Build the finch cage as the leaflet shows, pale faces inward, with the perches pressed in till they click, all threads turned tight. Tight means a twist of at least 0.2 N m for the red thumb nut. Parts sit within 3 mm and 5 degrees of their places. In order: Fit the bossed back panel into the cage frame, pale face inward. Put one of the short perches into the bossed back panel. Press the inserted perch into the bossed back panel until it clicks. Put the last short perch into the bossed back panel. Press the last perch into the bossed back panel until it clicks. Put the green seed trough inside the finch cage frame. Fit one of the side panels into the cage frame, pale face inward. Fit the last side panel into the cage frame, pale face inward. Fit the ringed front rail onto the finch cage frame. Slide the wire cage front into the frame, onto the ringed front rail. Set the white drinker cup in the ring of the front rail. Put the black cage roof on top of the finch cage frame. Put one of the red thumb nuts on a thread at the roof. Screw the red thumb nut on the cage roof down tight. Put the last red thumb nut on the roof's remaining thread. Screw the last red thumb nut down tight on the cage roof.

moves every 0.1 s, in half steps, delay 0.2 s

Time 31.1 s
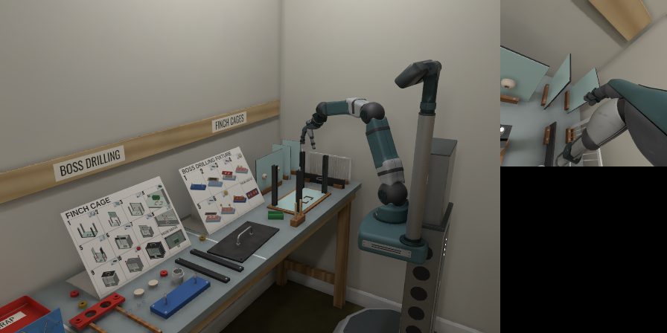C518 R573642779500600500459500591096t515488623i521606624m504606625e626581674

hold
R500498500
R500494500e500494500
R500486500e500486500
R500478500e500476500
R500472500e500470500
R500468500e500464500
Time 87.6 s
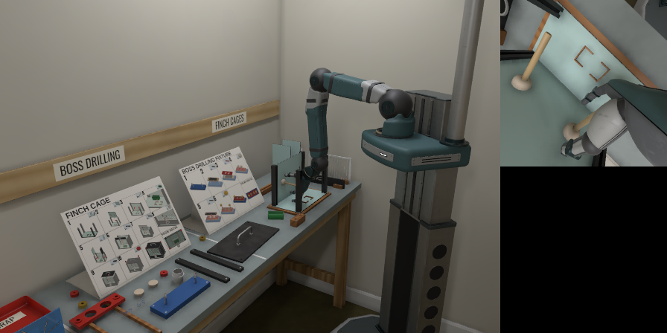C518 R542672709425519563525597500096t515502624i521593625m504633615e571546676

Rm493519483
R485508507m497519483
R483508508m501520483
R481508512m504519484
R480508514m506518485
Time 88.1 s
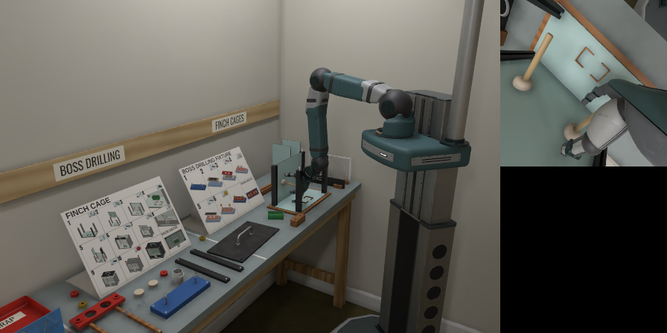C518 R542672709425520563525597500096t515502624i521593625m501634613e571546676

Rm506518485
Rm504517487
Rm501516488
Rm491515490
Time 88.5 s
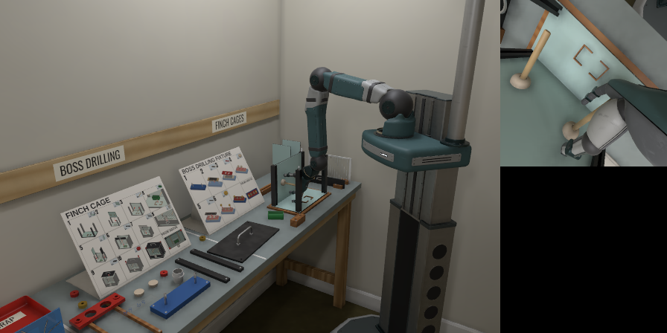C518 R541672709424521562525597498096t515502624i521593625m507634612e570545675

Rm483514491
Rm483513492
R504510537m483513492
R508508535t500506500i500494500m494468511
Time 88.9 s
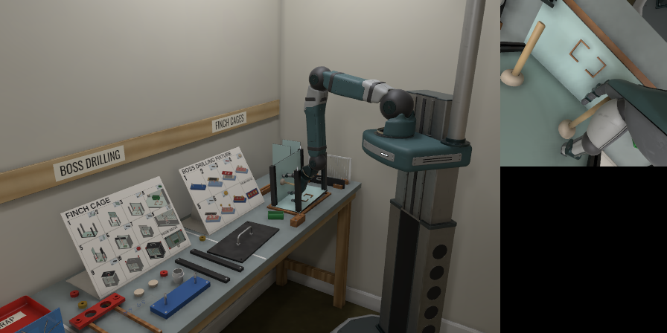C518 R539671707423522559526596498095t515502624i521593625m514632613e569544673

R517508534m496464511
R525504529i500494500m500467509
R534498518504508502500i500497500m500484502
R539498510i500498500m500488500
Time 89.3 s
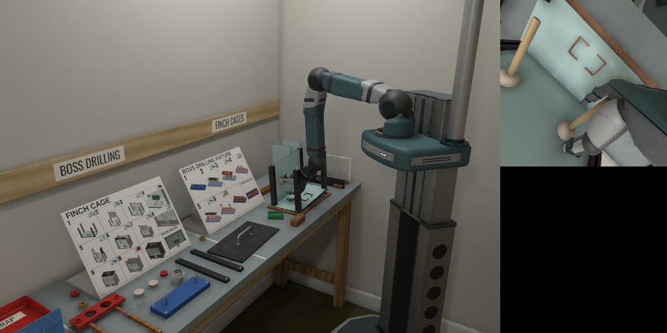C518 R538672707423522560526597498077t516507624i521589625m504608623e568545673

R538498502
R545498493504504498500
R554498479504502498500
R559500474504502498500
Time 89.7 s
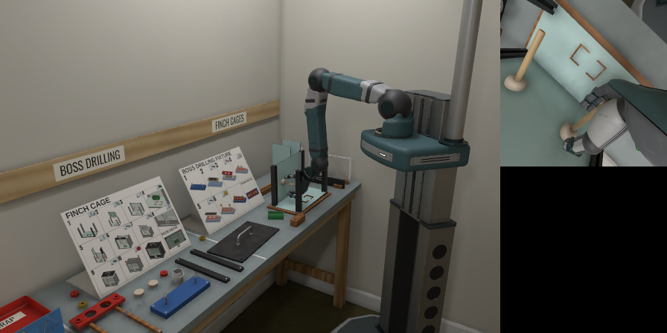C518 R542672707424520562524597499063t515508624i521586625m504588625e570546675

R557502472504502498500
R542502478
R521500490
R506500499500500498500
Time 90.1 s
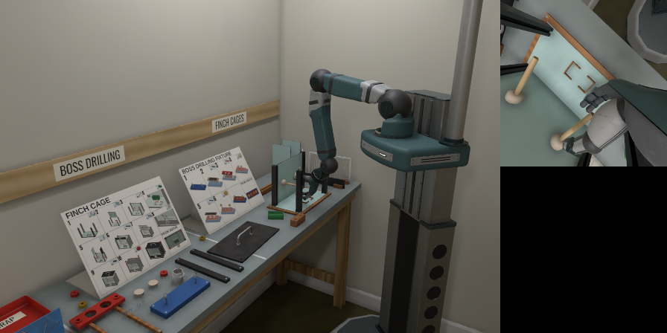C518 R553672701425519564526597501062t515508624i521586625m504586625e572547677

hold
R500500502500500500500
hold
hold
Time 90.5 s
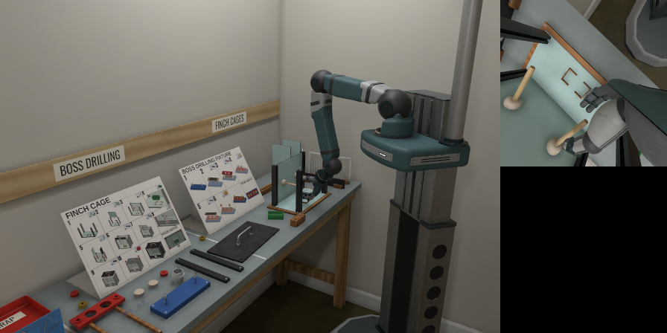C518 R556672700426520564527596501062t515508624i521586625m504586625e573548678

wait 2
R521486506509490487500t500501500i500499500m500498500
R543472510519478474500
R561460514524470464500i500499500m500499500
R569456517527466456500
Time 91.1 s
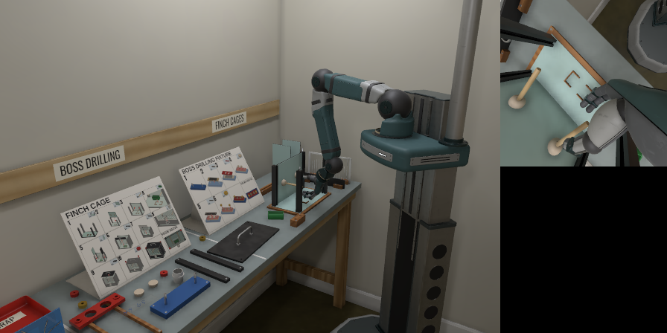C518 R559670701424522561532594507061t515509624i521585625m504585625e574547679

R571454517527464452500
R571452517525462452500
R568450519523462452500
R568450523521462450500
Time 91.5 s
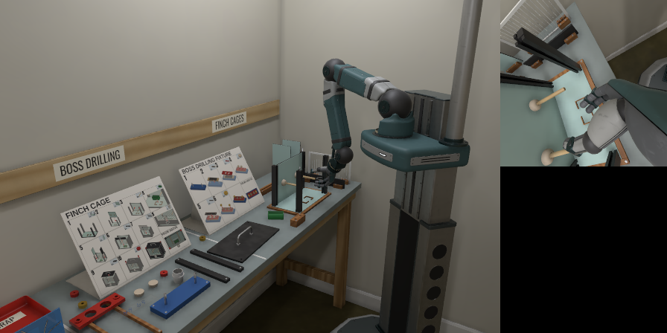C518 R572661703419537546555576534061t516509624i521585625m504585625e586537684

R565452531517462449500
R560452538515460449500
R555450548513458449500
R552448558511458449500
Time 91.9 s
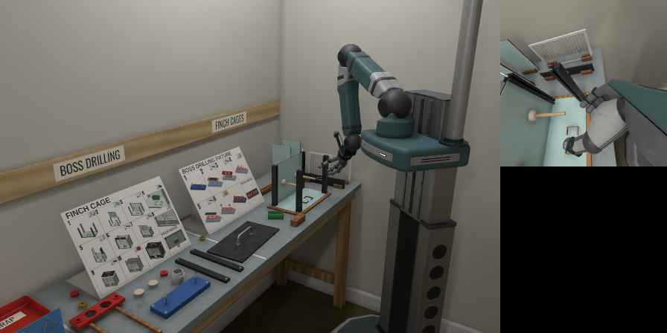C518 R587651708426560531564547560061t515509624i521585625m504585625e601523685

R549450569509458451500
R546450579507456450500
R544450585505454452500
R542450585505454454500
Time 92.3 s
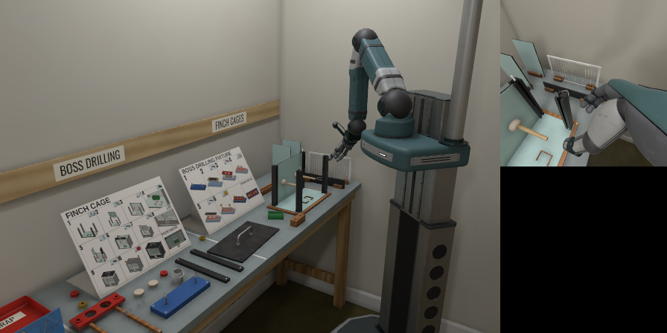C518 R598642721445582516554520582061t515509624i521585625m504585625e614508678

R542452583502454456500
R540454579502456458500
R534464564501464466500
R524474545502474476500
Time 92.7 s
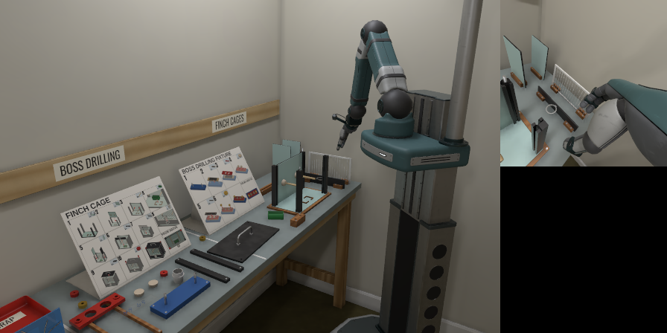C518 R608632738472596504527504596060t515509624i521585625m504585625e621501672

R512486523501486488500
hold
R502500500
hold
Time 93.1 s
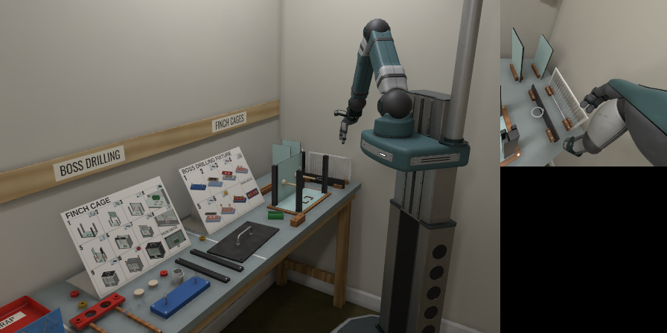C518 R612627746486599501512500599060t515509624i521585625m504585625e623500671

hold
hold
hold
R500502496
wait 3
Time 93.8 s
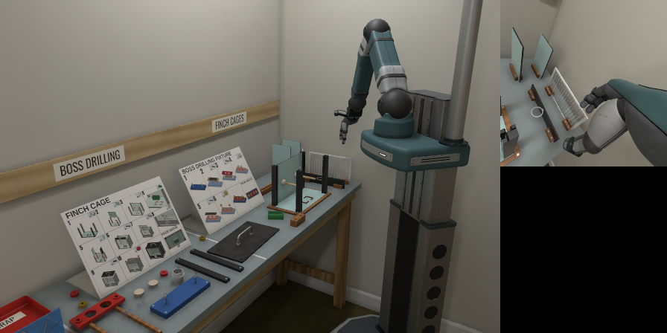C518 R612627746486599501512500599060t515509624i521585625m504585625e623500671

B500500502
B502500509
B505500520
R496498500 B509500530
B512500537
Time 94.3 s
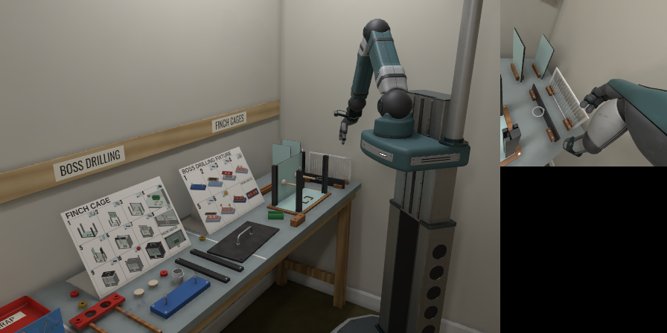C518 R611628745486599501511500599060t515509624i521585625m504585625e622500671

R498500500 B514500544
B516501552
B518501561
B519501566
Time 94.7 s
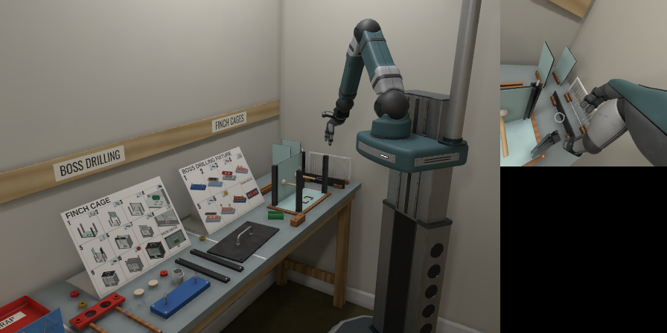C518 R591627739486599500499500600060t515509624i521585625m504585625e611500667

R499500497 B521501570
B522501575
B522501576
R498498499 B522501577
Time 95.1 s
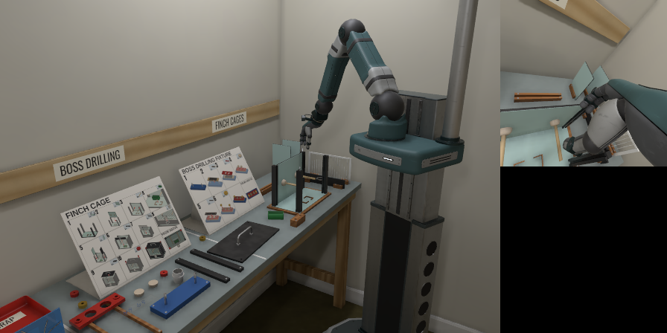C518 R559628723486599497478500598060t515509624i521585625m504585625e593500657

B522502578
B522501576
B520501571
B519501566
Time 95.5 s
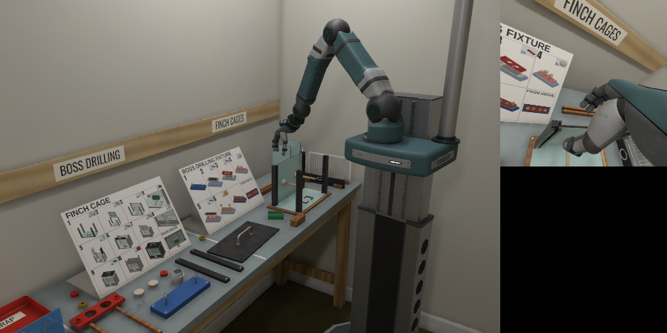C518 R526627697487599493456500590060t515509624i521585625m504585625e576500641

B517501563
B516501555
R500500500 B513501547
B510501539
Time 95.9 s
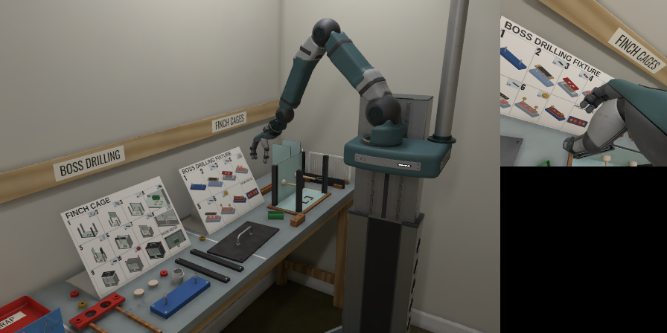C518 R504627669489599491438500579060t515509624i521585625m504585625e564500624

R501500502 B507501529
B505501520
hold
R500500500 B503500499
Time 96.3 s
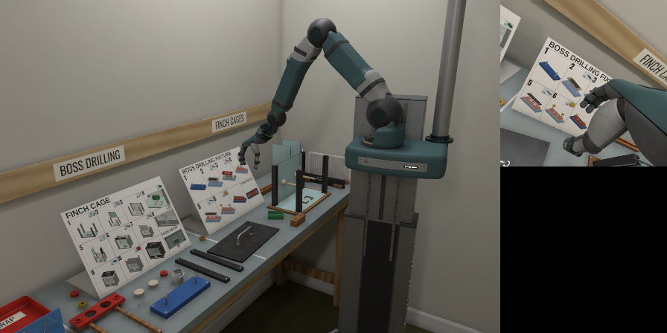C518 R495627652490599490430500571060t515509624i521585625m504585625e560500614

B508500489
R500500500 B515500477
R499500498 B522500462
B528499449
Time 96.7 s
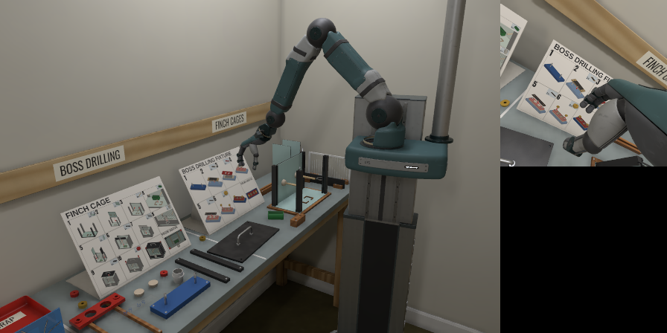C518 R494627650490599490429500571060t515509624i521585625m504585625e559500612

R501500502500500500500 B534498437
B539497428
B543497423
R499500499 B546496419
